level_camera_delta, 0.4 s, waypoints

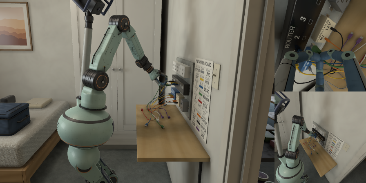R 214 306 1527, 71 70 0, -70 71 4, 0, tips 0 -7 131, 8 3 133, -7 3 133. Base. Camera 1344, 0 23 97, 100 -1 0

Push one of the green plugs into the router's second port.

R529509504498491500504t500511492i481491483m520491483 B500500500
